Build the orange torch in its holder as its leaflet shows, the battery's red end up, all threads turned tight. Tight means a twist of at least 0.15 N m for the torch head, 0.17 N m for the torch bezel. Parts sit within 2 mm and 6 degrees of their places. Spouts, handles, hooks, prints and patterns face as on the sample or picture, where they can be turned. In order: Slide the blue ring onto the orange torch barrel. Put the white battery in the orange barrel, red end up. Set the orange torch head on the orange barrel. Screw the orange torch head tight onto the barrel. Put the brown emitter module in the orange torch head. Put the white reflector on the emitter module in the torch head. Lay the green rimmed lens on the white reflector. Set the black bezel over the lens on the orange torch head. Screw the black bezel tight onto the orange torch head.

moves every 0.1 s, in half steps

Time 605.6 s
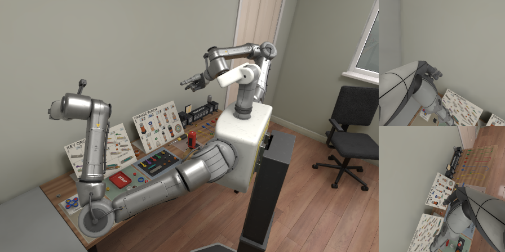C532 R500639572407538495523566571071t509490633i517608636m507547581r489543571e609599602 L396626466507562578600495495104t509510633i525388635m506387635r489387631e441666377

R488500494443526534500
R490498497437528534500
R492496499430530534500
R494496502426534535500e523546510
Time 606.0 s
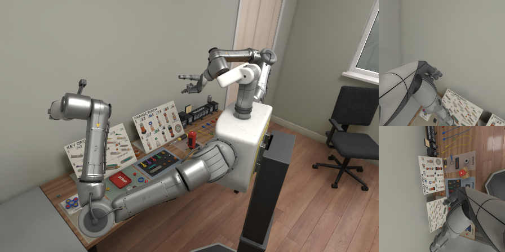C532 R497638572401513505513595527071t509490633i517608636m507547581r489543571e612609605 L396626466507562578600495495104t509510633i525388635m506387635r489387631e441666377

R498494507420536534500
R500492510413540535500e535548503
R504490512409540536500e538546496
R507490515406540533500e540546496
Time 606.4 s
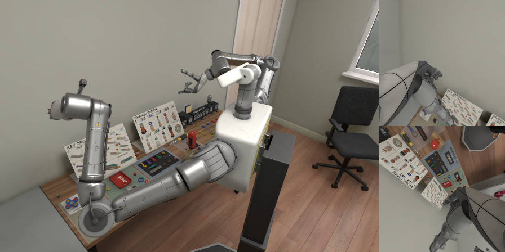C532 R497636576405499531487592464071t509490633i517608636m507547580r489543571e619619606 L396626466507562578600495495104t509510633i525388635m506387635r489387631e441666377

R511488517401540532500e542548492
R513486520398538532500e546548487
R519486528396538533500e554550481
R526508556396542536500
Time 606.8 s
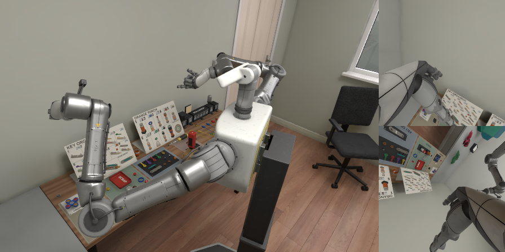C532 R500634582416509553457547423071t509490633i517608636m507547580r489543571e630630603 L396626466507562578600495495104t509510633i525388635m506387635r489387631e441666377

R533544584394546537500
R533572584394540540500e558632460
R514574540402520536500e534628468
R489558489410498535500
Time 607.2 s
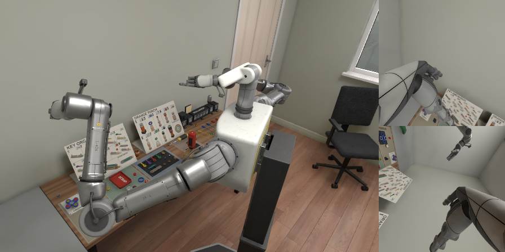C532 R505649596424535554436464433071t509490633i517608636m507547580r489543571e641654596 L396625466507562578600495495104t509510633i525388635m506387635r489387631e441666377

R471546467414490537500
R464540467416492535500e472596494
R463538473416496533500e465586494
R464542480414498529500e460590491
